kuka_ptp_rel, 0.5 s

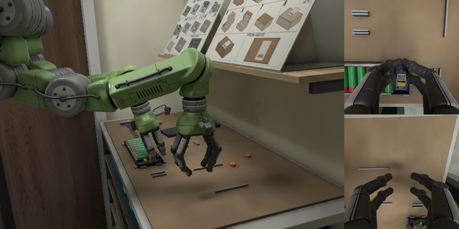R joints 21 -20 83 44 129 135 -71, 464 -346 944, -1 0 -100, -100 0 1, 39, tips 19 -28 146, 18 28 146, -18 27 147, -18 -28 147. L joints -47 -21 78 41 135 107 -79, 424 -105 901, 26 -1 -97, -2 -100 0, 0, tips 18 8 146, 18 -6 146, -18 -17 146, -18 16 146. Torso joints 764. Base. Camera 184 -1042 1279, 29 92 -25, 95 -32 -5

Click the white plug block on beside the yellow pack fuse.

R: GRIP(39.6)
L: GRIP(24.9)
L: SET_thumb({thumb_x 0.0, thumb_y 12.2, thumb_z 0.4})
L: SET_index({index_x 0.0, index_y -14.9, index_z 1.0})
L: SET_middle({middle_x 0.0, middle_y -6.7, middle_z 0.6})
L: SET_ring({ring_x 0.0, ring_y 7.1, ring_z 0.8})
